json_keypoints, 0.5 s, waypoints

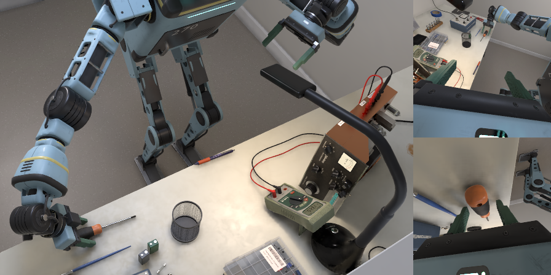R 514 -579 19, 6 56 -82, -100 9 -1, 62. L 412 86 328, 16 -86 -49, -99 -17 -3, 110. Camera 1102 -701 1259, -46 38 -80, 52 85 10
{"right": {"points": [506.5, -646.9, 117.6, 554.4, -583.2, 19.0, 472.9, -575.5, 18.4]}, "left": {"points": [392.3, 188.8, 386.8, 347.8, 75.2, 325.6, 475.9, 97.1, 330.1]}}

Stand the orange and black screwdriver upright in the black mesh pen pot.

{"right": {"points": [501.1, -660.9, 117.2, 522.4, -594.7, 18.5, 496.4, -591.9, 18.2]}, "left": {"points": [392.5, 188.9, 386.7, 348.0, 75.3, 325.5, 476.1, 97.1, 329.9]}}
